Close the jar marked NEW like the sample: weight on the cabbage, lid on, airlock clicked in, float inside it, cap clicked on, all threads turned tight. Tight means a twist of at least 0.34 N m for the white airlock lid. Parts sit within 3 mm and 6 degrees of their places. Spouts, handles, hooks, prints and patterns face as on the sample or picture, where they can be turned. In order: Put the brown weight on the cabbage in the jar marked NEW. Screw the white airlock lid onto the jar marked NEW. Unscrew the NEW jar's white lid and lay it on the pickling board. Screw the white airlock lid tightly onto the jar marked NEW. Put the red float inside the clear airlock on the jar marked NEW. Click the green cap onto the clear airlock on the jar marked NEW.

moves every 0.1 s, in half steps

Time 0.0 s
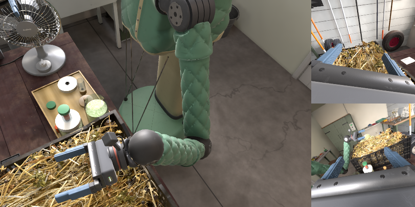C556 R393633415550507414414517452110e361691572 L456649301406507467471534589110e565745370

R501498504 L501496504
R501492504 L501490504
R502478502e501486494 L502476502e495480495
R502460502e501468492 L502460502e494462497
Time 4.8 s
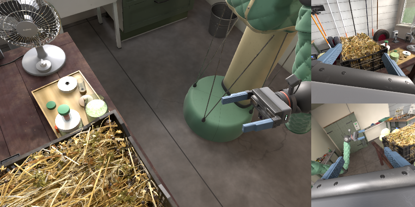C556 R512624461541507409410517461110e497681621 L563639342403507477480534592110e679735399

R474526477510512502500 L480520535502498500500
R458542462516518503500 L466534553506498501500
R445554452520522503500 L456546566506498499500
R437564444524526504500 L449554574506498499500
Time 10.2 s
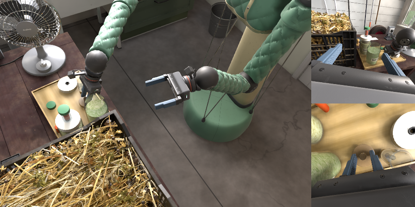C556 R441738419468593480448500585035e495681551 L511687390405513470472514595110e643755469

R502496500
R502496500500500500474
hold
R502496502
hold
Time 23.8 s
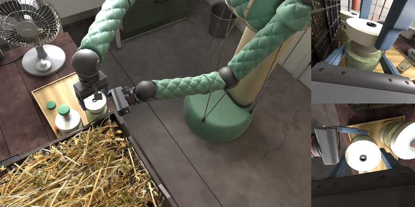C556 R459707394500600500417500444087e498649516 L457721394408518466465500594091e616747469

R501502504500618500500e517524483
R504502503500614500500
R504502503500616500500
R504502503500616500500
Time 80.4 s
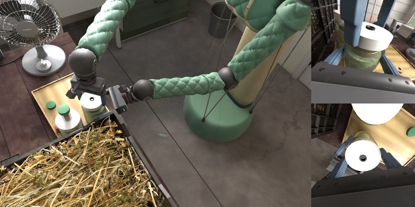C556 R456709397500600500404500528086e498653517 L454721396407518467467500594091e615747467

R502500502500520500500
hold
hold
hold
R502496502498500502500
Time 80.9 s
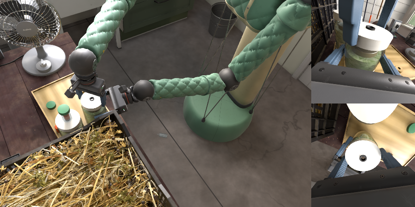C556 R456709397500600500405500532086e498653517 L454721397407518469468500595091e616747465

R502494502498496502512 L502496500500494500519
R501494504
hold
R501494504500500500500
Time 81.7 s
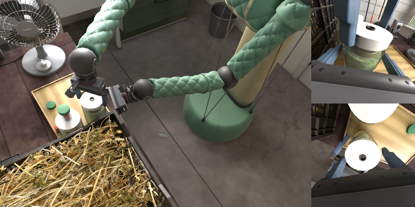C556 R456708397500600500405500530098e498653518 L455721396408518466466500594110e615747469

R501456508 L542488517
R500450535502494502500 L561484523
R501462565504488503500 L571478526
R498476595504484503500 L579474524498502500500e556518508
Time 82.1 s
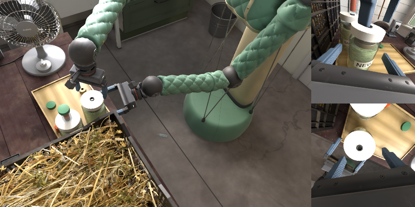C556 R456701403499600501403498526098e493650525 L466719400408518466466500594110e623750473

R497490609504482503500 L583462514496502501500e552514505
R504502616506480503500 L589452501496502501500e542512513
R517506611508478501500 L588442495496502501500e532508514
R533514605508478501500 L585436488494502501500e523506508
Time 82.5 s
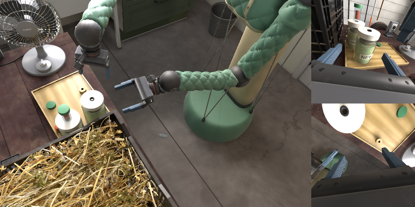C556 R457700425496600504401495512098e486652547 L483710402407517467467502594110e634753476

R547518604508476503500 L586430482494502501500e518504503
R563524592508478503500 L576424481494502499500e502500498
R573526584508480503460 L570418473494502499500e487496496
R578530578508480501460 L560416470494502501500e479496480
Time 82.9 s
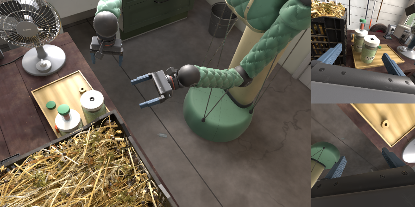C556 R468705445492599508400492497098e483656566 L499695397407516468469507595110e637753477

R580532579508478501460 L557412465494502501500e476496461
R576532574506478503460 L551410464494502501500e454490472
R577538572506478503481 L549408464494502501500e449486469
R576548568508478503500 L544414467494502501500e460488450
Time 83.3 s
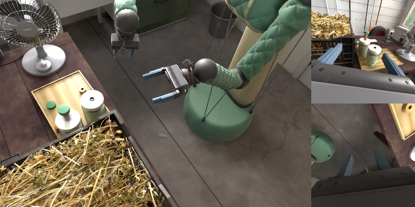C556 R484712461488599510402490481056e483660581 L510677390406514469470511595110e631752472

R576556564508478503500 L542418467494502499500e471488434
R572564553508478503500 L535438472e479490444
R569574546508478501500 L525456482498502502500
R563582537508478503500 L514478492
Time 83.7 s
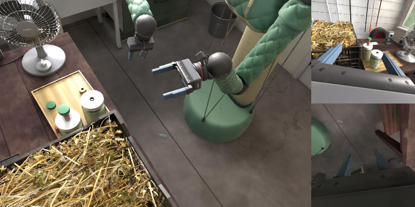C556 R498726473483598513407489465056e485665589 L517664385406513470472514595110e628751461

R558590530508478503500 L505490497500500500500
R551594521508478503500
R548600514508478503500
R543600507506478503500
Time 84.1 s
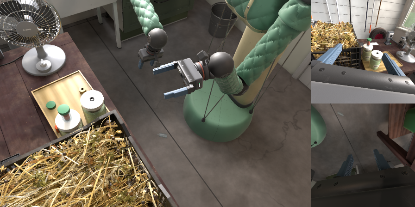C556 R509745478479597515414489450056e488673589 L517663385406513470472514595110e627750460

R542602501506480503500
R540600501505480505500
R542602501505480505500
R540600503506478503500
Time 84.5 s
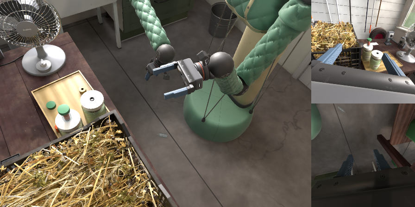C556 R517767478474595516423489437056e492682584 L517663385406513470472514595110e627750460

R542602503506478503500
R540602503506478503500
R538600501506480503500
R540602503505480505500
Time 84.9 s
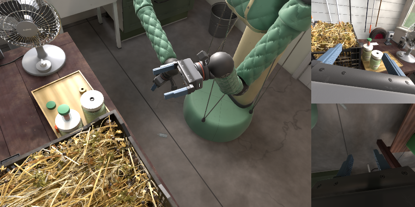C556 R525789478469594515434491426056e497691578 L517663385406513470472514595110e627750460

R540600503505480505500
R542604503506478503500
R540604503506478503500
R538602501504478503500
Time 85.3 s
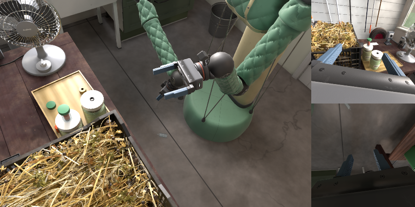C556 R533811479464592515446492416056e504701570 L517663384406513470472514595110e627750460

R538598501504480503500
R540598503505480505500
R542602503505480505500
R538600503506480503500
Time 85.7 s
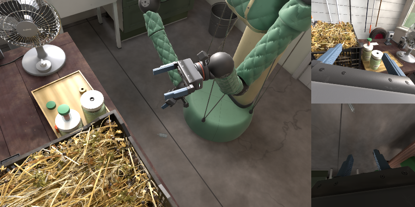C556 R541833479460591513459494409056e513711563 L517663384406513470472514595110e627750460

R538600503506480503500
R542602501506478503500
R540602501504478503500
R538596503504480503500
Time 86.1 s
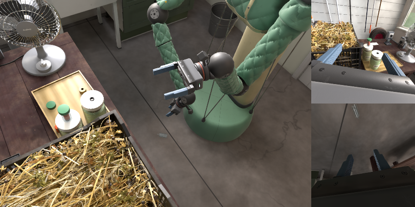C556 R549854479456589510473498404056e525721554 L517663384406513470472514595110e627750460

R534586502504484503500
R528568501504488503500
R518544501502490502500
R510520502
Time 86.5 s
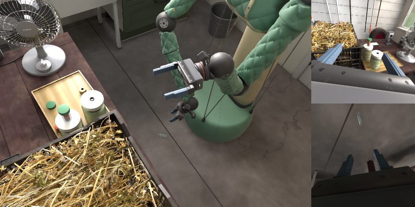C556 R554869479454588508483500402056e537728548 L517663384406513470472514595110e627750460

hold
hold
hold
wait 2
R498498502 L501496504
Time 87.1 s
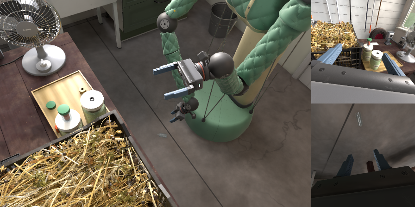C556 R555870479454588507483500401056e537729548 L517663384406513470472514595110e627750460

hold
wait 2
R502500500 L502500502
R500508500e504512499 L502506502e498508500
R500518500e504524501 L502516502e496520497
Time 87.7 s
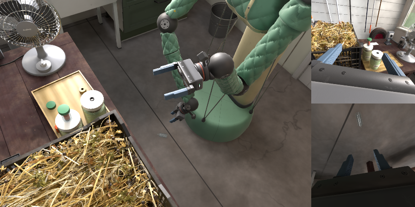C556 R555871479454588508483500401056e538729548 L517664384406513470472514595110e627751460

R500528502e502534500 L501528504e494532497
R502538500e502542498 L501538504e498540500
R500546500e507548495 L502546502e502544502
R500552500e511550494 L502550502e503544505
